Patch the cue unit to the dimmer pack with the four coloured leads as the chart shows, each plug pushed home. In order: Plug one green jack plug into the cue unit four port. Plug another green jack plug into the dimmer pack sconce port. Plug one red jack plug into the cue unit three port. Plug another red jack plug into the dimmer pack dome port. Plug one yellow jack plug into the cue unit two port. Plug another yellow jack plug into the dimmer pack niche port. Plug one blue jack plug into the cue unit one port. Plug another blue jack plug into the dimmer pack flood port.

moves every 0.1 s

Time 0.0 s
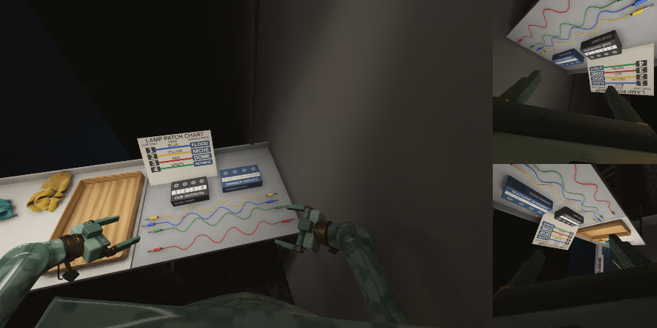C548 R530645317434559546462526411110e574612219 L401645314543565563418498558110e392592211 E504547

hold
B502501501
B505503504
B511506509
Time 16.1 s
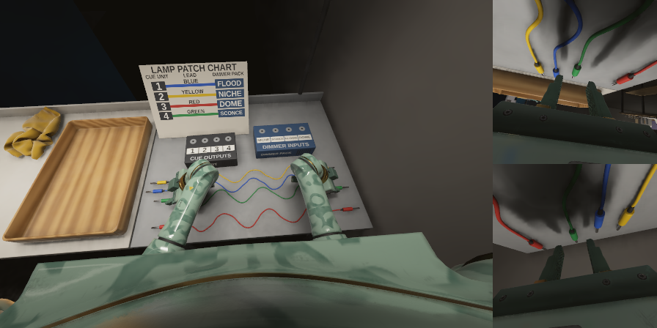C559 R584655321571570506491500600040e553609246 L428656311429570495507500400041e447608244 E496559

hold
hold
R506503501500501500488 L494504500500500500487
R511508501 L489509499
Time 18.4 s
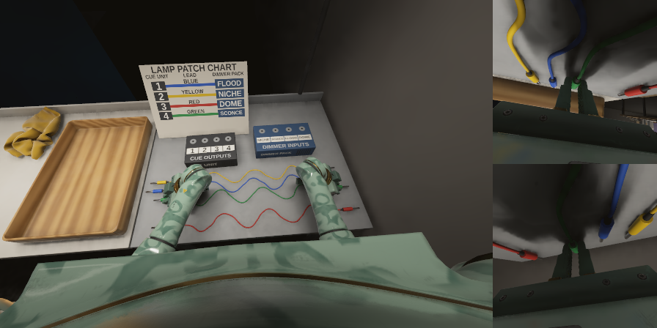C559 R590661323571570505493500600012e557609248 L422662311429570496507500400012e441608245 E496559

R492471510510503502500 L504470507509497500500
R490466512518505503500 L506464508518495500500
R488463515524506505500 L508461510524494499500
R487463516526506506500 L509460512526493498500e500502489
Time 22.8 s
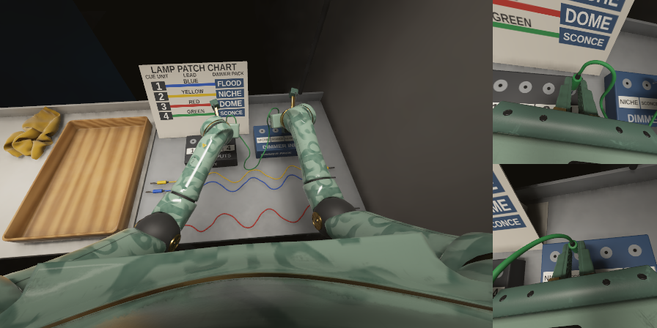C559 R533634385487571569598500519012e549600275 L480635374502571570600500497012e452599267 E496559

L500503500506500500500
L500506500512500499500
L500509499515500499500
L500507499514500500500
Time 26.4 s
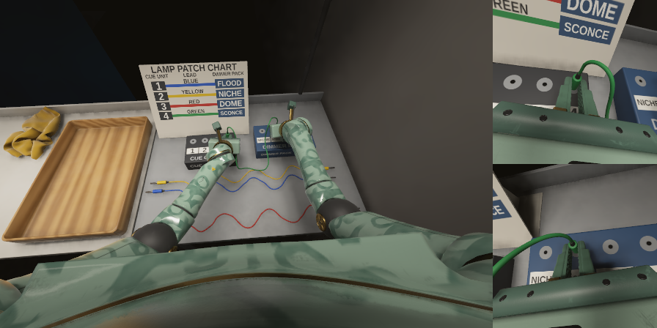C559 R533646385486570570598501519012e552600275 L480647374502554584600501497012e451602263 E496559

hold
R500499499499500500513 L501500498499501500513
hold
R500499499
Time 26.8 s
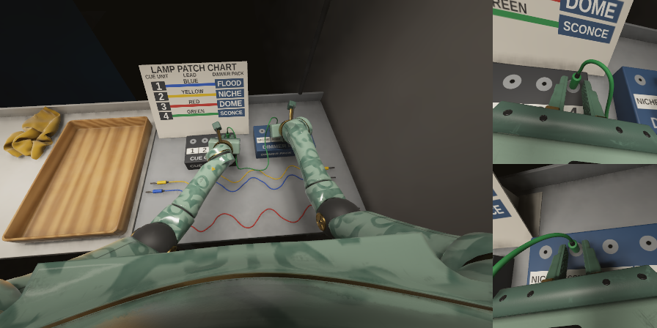C559 R533646385486570570598501519025e552600275 L480647374503555584600501496025e450602263 E496559

L500499500
hold
hold
hold
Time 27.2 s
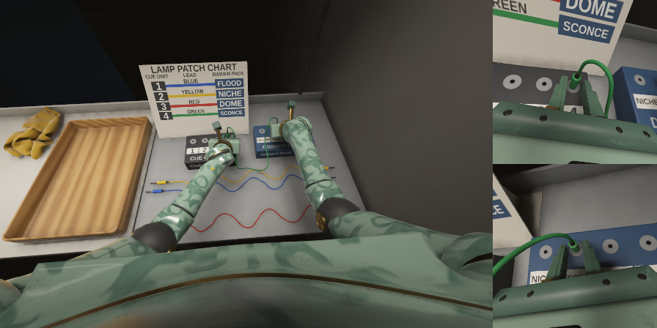C559 R533646385486571569598501519025e552600275 L480647374503555583600501496025e450602263 E496559

R502495490 L499491491
R504490481501499498500 L498483481500500503500e494509481
R508485472502498491500 L496478473499500513500e498510476
R510483468502496483500 L493477469497500522500e499507480
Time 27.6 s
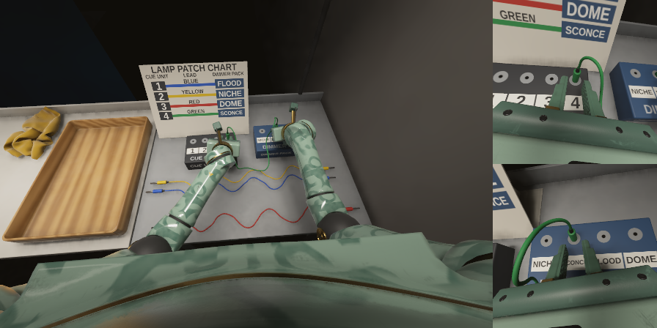C559 R535641377490570570598493521025e552603268 L479640366497556583599512496025e449605257 E496559

R513484465502495477500 L489480467495500527500e498506483
R516486465501494474500 L485485466493500528500e499505483
R519489464499494474500 L481490464491500528500
R522491465497494474500 L479493464489501528500e500504483
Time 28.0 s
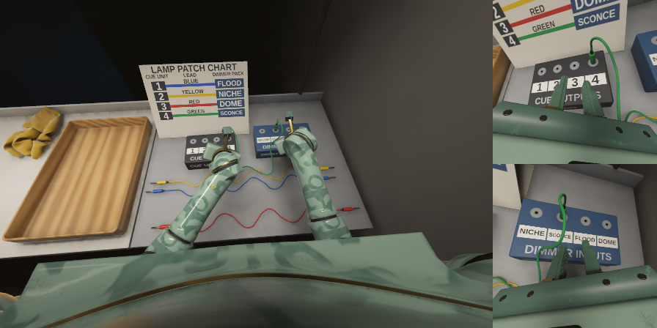C559 R542636362509571570587460529025e552608255 L473635351475559577587548491025e448607249 E496559

R524494465495494474500 L478496464487501527500e498504485
R525497465494494474500 L477498464486501526500
R526498465492494474500 L476500464484501524500
R527499465490494475505 L476500464482502523505e499502486
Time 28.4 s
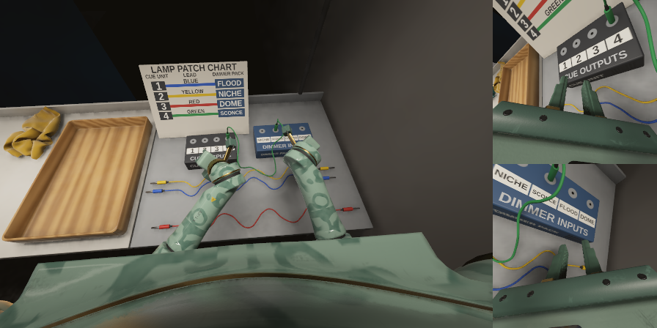C559 R550635349526570566568438539025e556610244 L465634338458561567568570479025e448609242 E496559

R528500466488494476500 L476501464481502522500e498501487
R528501466486494477505 L476502464480502520504e500501485
R529502466485494478500 L475503464478502518500e500501485
R529503465484494479505 L475503463477502517505e499501486
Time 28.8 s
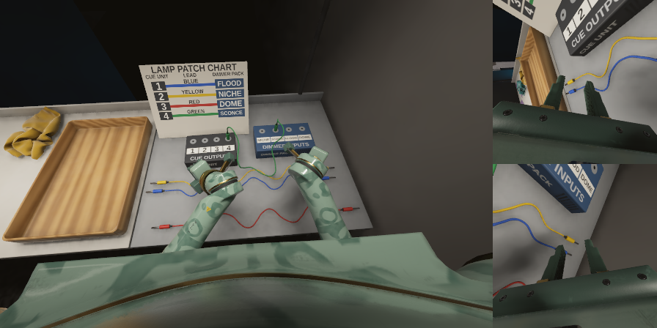C559 R563635333545571555539429559040e561610237 L454635322441564549543576452039e446609236 E496559

R529503466482494480500 L476504463476503515500e499501485
R528503466480495481500 L476504464476503513500
R528505466479495483500 L476505464475504512500
R528506465478494485500 L477506463474504510500
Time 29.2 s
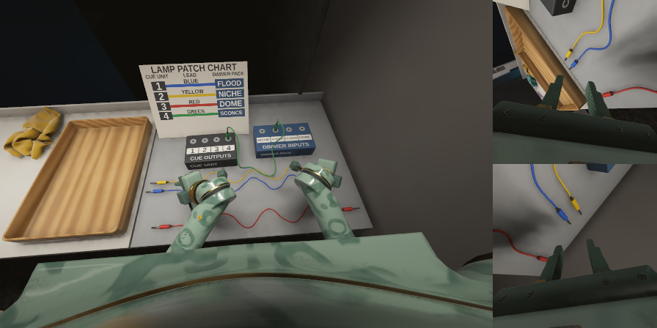C559 R574637319559571539516442580039e565609231 L444637307432566531526562426039e446610229 E496559

R528507465477494486500 L478507463474504508500
R527509466476494488500 L479508464474504506500
R525513467476494490500 L479512465473504504500
R523519470475494491500 L481517468473504502500
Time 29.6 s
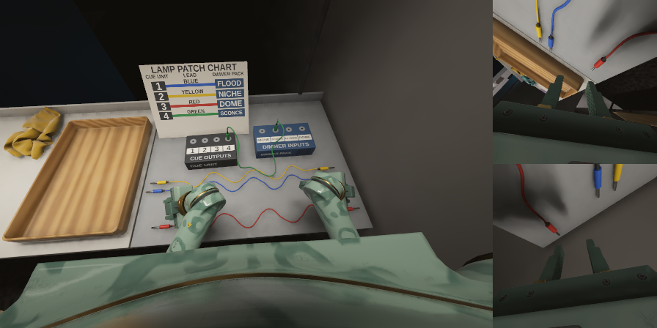C559 R585642305567571521501471596039e569608225 L435641293428569510517531407039e446609222 E496559

R517526477475495493500 L486525474474505500500
R509531486478495495500e503501510 L491530483476505498500
R503528494484496497500e503502512 L496529491482504498500
R501522498491498499500 L499524497490502499500
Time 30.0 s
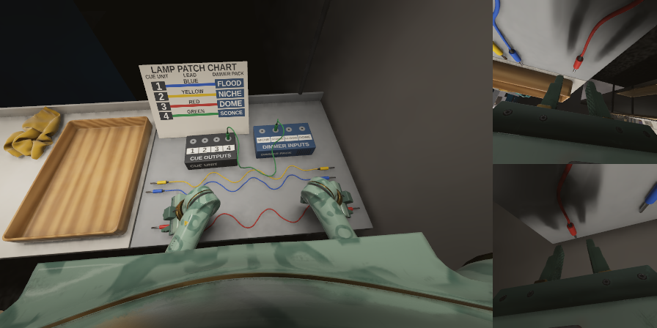C559 R588653300571570506493498600039e570608227 L432653286429570493511502401039e446609221 E496559

R500511499 L500514498496501499500
L500505499
R500500499
hold
hold
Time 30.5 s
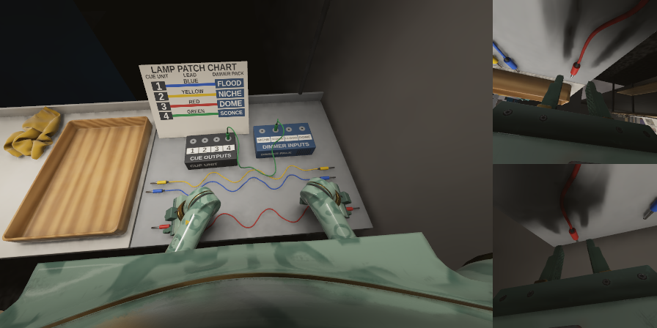C559 R588655300571570505493499600039e570608228 L432655286430571492511500401039e446609223 E496559

hold
R505504501500499500489 L495504500500501500489e491500502
R510509501 L490509500e485501502
R511512501500499500500 L489511500500502500500
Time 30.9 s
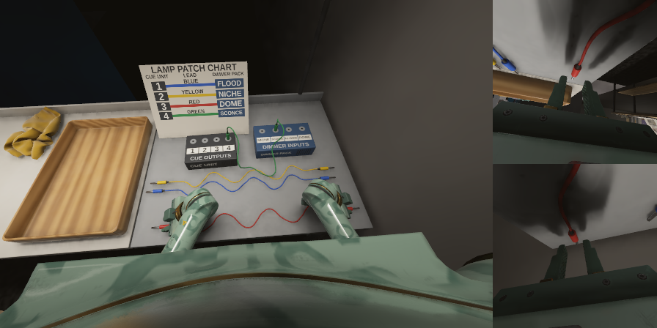C559 R591657300571570506493500600028e573608228 L430657286429570493510500401028e442609223 E496559

R510512501500499500500 L491512500
R508511501 L493511499500501500500
R505510500 L496510499
R502508500 L498508500
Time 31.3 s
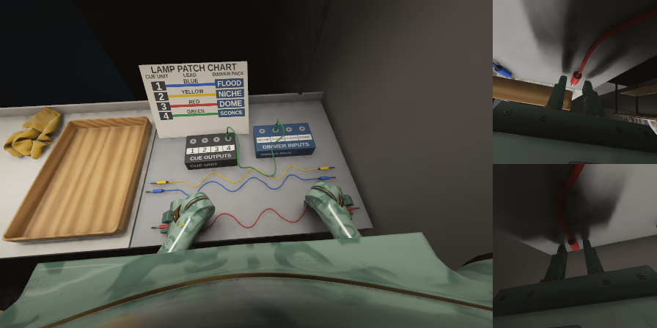C559 R594662300571570506492500600028e576608229 L427662286429570494509500400028e438610224 E496559

R501505500 L498505500
L499503500
R500501500
hold
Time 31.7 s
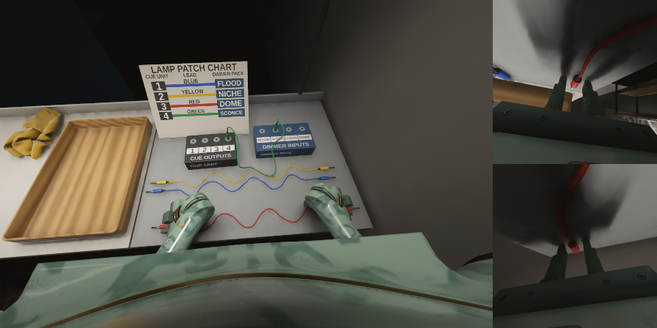C559 R594663301571570506492500600028e576608230 L426663286429570494509500400028e438610224 E496559

R500500500500500500472 L500499500500500500472
hold
hold
hold
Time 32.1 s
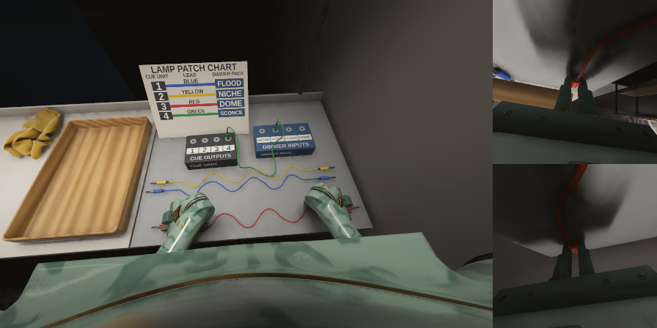C559 R594663301571570506492500600012e576608230 L426663286429570494509500400012e438610224 E496559

hold
hold
R499492505 L502491504
R497482510501500501500 L504482510502500500500
R495472517509502502500 L507472516509498500500
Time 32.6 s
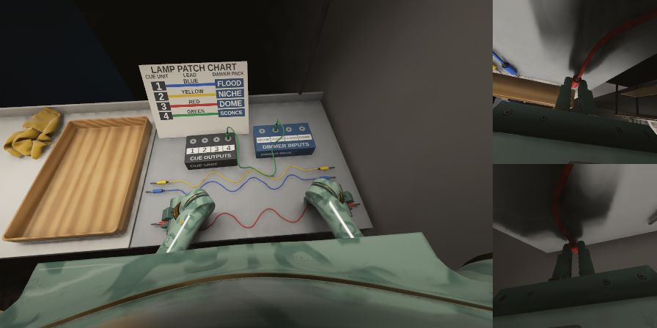C559 R594660303570571507492499600012e575608230 L427659288429571494509501400012e439610224 E496559

R494466520517504503500 L508465521517496501500
R493462523523506504500 L509461523523494500500
R492462524526507506500 L510460525526493498500
R492462526526507509500 L512461526527493496500e501500505
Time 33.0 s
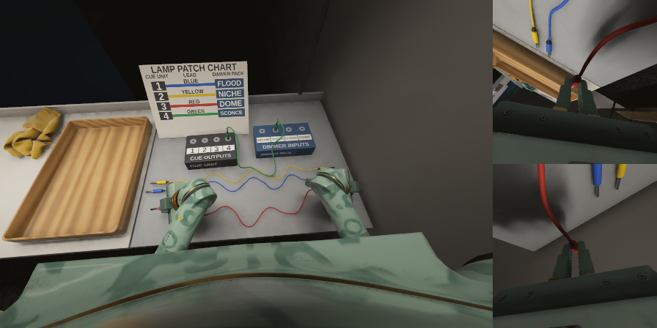C559 R590643313566571525502465594012e574608230 L432642299431571513518534408012e442610225 E496559

R490463527526507511500 L514462528528493494500
R489464529525507513500e497501508 L517464529527493492500
R488466530524507515500e495502512 L520467530526493489500
R486470533522507517500e491502516 L525470532525493487500
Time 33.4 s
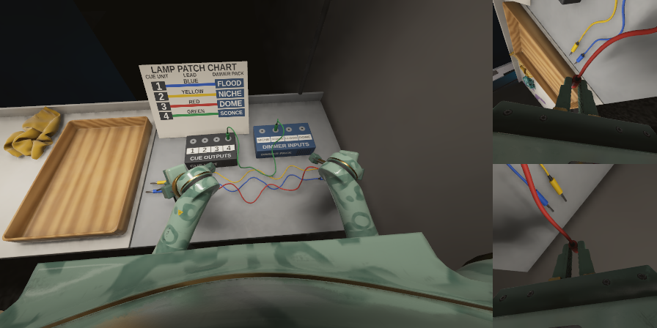C559 R586629325556571544521437575012e572609233 L440628311438571533533562429012e444610229 E496559

R483473535521507518500 L528474533524493486500e506499520
R481477537519507520500 L531480534523493484500e502499523
R480482539518506521500 L532485534522493482500e501498523
R480489541516506523500 L533490537520494480500e501497524
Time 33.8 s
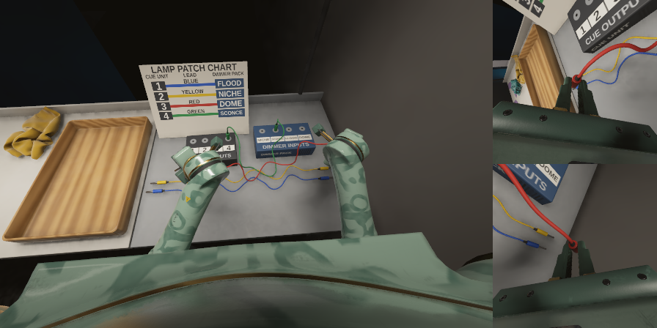C559 R578620341540571558548430553012e566610242 L453620325451571550556570456012e447609238 E496559

R481495542515507524500 L531495539519494478500e500497524
R482502543513507525500 L526502542517494477500e502497521
R483508543511506526500 L521507544515494476500
R485513541508506527500 L516513544513494475500
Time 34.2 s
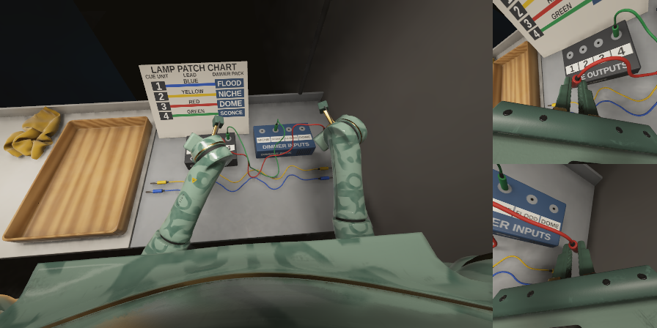C559 R571621359520571567576445535012e561608253 L463621343468571563580556477012e448607247 E496559

R486517540506507527500 L512518543511494474500
R486519539504507527500 L508521543509494473500
R487520538503507528500 L506522542507494472500
R488521536501507527500 L505522539505494472500
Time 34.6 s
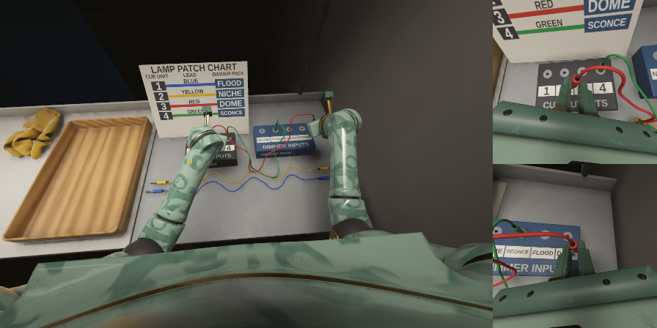C559 R566629376499571570595477524012e559605265 L467630361490572569597523491012e446605256 E496559

R490520534499506525500 L504521536503494475500
R492516527498504518500 L502517529502496482500e492492520
R495512520498502510500 L501512521501498490500e493493517
R498507510499501504500 L500507511
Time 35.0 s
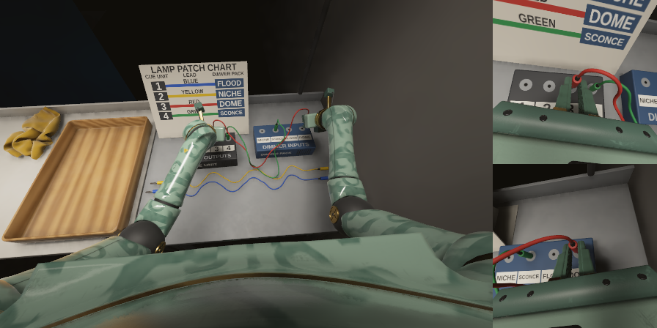C559 R563635387487571569598500519012e560600276 L468636372502571571600501497012e444602264 E496559

L499503503500500498500
hold
R500500498 L499500498500500500500
hold
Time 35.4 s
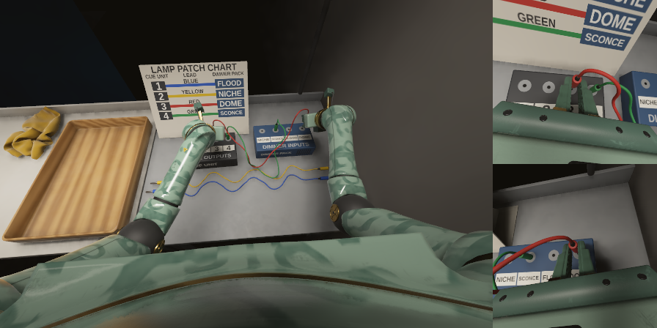C559 R563635387487571569598500519012e560599277 L468636372502571571600500497012e443602265 E496559

L500500500
R500501500500500501500 L501502500
R500504500500500502500 L501504500
R500505500500500502500 L501506500
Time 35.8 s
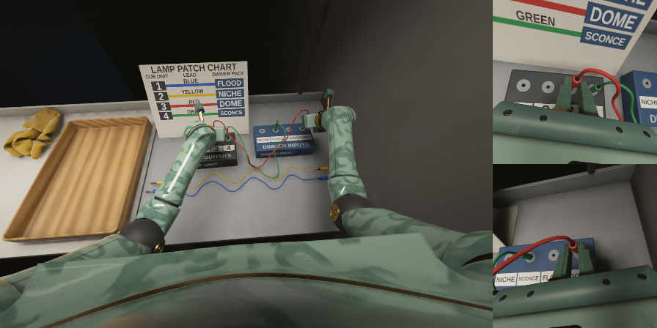C559 R563637387486571569598501519012e560599277 L468638372502571570600500497012e443602265 E496559

R500505500500500502500 L500506500
R500505499 L500505500
R500505499 L500506499
R499508499 L500508499
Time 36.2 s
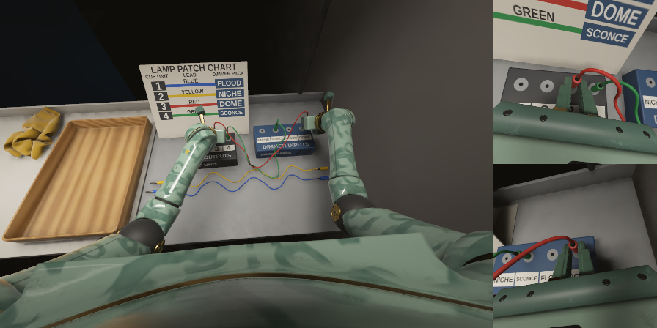C559 R563639387485570569598503518012e561599277 L468640372502571571600500497012e443602265 E496559

R500510500 L500510499
R500513499 L500513499
R500514499 L500515499
R500518500 L500518500
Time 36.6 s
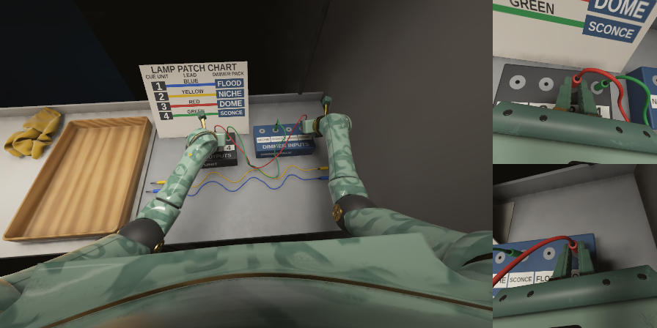C559 R563643388485570570598503518012e562599278 L468644373502570571600500497012e443602265 E496559

R500518499 L500517499
R500520500 L500519500
R499518500 L501517500
R499512499
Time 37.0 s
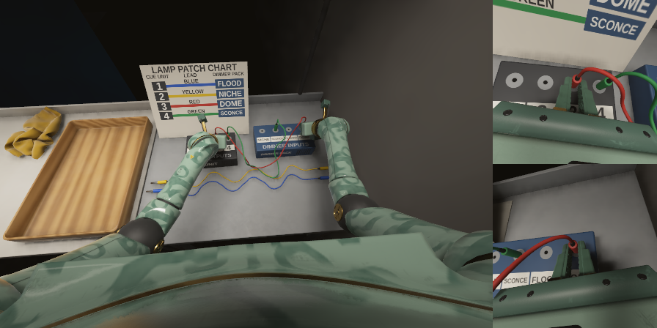C559 R563646389485569571598502518013e562599279 L468647374502569573600500497012e443602267 E496559

R499511499 L501511499
R499508499 L500507499
R499503499 L500503499
R499501499 L500500499
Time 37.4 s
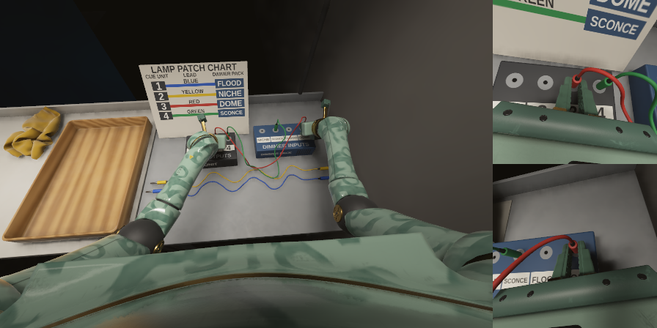C559 R563646387485569570598502518013e562599277 L468647372502570572600500497012e443602265 E496559

R499500499
hold
hold
R500500499498499500512 L501500499500500500513
hold
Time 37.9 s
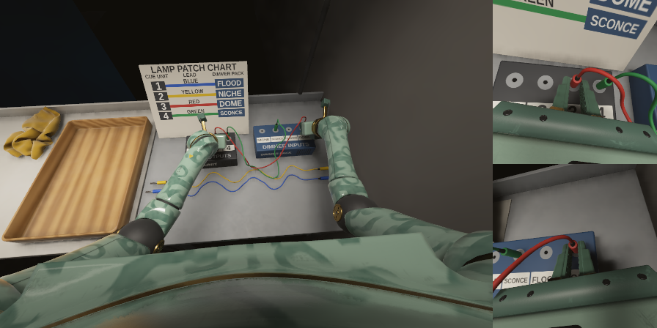C559 R563646387485570570598502519013e562599277 L468647372502570571600500497025e443602265 E496559

R500500499499500500500
hold
hold
hold
R502493492501499497500 L499492492500501502500
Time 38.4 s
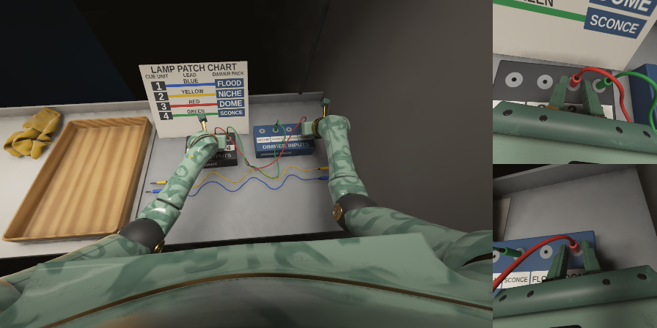C559 R563646387485571569598502519025e562599277 L468647372502570571600500497025e443602265 E496559

R504486485502497491500 L498483484500502506500
R505484482503495484500 L496479479499504514500
R506485484503494478500 L494480478499505522500
R507487485502494474500 L490483478497506526500
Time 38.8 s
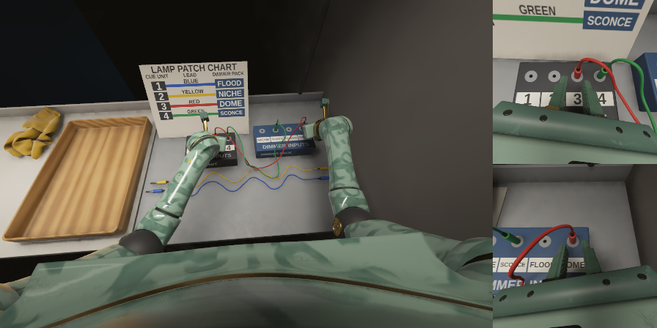C559 R564641382493571571596486523025e561603270 L467641366496571571599514492025e443604259 E496559

R507488484500494473500 L485486478495507526500
R507489482498493474500 L481489478493507526500e493502493
R507491480497493474500 L477492479492507526500
R507494480495494474500 L475496480490507526500
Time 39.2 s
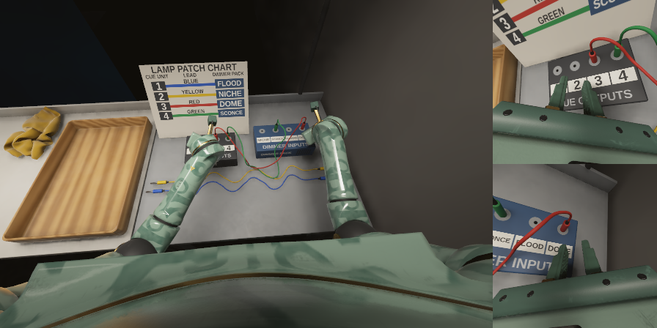C559 R568636374516570570579449534025e561606263 L459635356474570566583551479025e441606255 E496559

R507497479493494474503 L474499481488507525503
R507498478491494475500 L473500481487507524500
R507500477489494476506 L472501482485507523504
R506501477487494477500 L472501482483507522500
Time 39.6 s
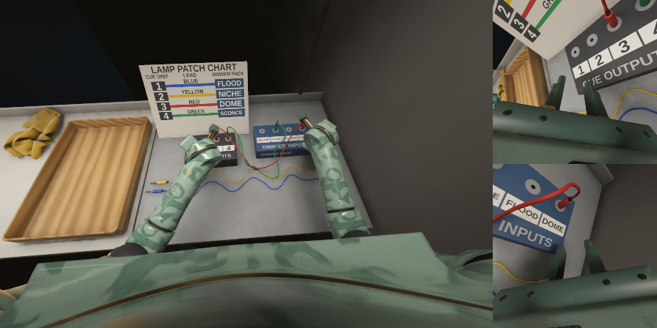C559 R570635364535569563553430547032e561607258 L448635348457570557559570460032e438606253 E496559

R506503478486494477505 L472502483482507521505
R506505478484494478500 L472503483481506520500
R506506478483494479503 L473504482480506518500
R505508478481494481500 L473505482478506516500
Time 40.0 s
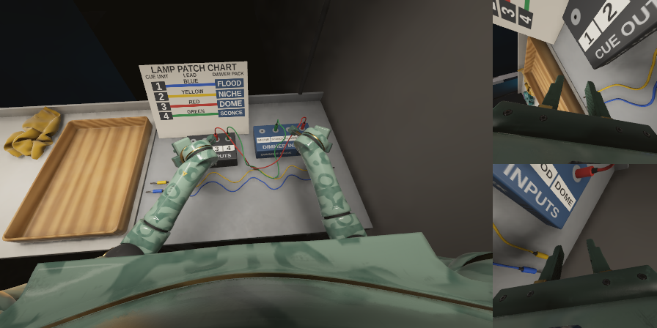C559 R573637355551568552525430567040e561608256 L437636341442569544534569436037e436606253 E496559

R505510479480494482500 L473507482477507515500
R504512481479495484500 L474508483476507513500
R504515484478495485500 L476510484475506512503e493498505
R503518488477495486500 L479514485475506510500
